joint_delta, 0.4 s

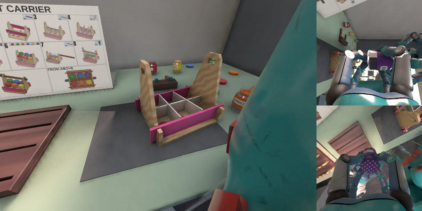R joints 134 37 -102 93 -43 75 88, 388 -20 275, -2 2 -100, -95 32 3, 35, tips 0 -23 122, 24 0 122, 0 25 122, -24 0 122. L joints 62 54 -69 126 -47 -3 -14, 385 -20 216, 17 -99 -1, 70 12 71, 34, tips 0 36 122, 11 0 115, 0 -11 115, -34 0 122. Torso joints 396. Base. Head -49 38. Camera 134 -65 184, 52 -60 -61, -75 -66 0

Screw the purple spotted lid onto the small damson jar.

R568486413510567446815485t500532479i457500465m501455465r542500467 L493499506500498501499485t500465483i483504489m497515491r546504469 B500500500
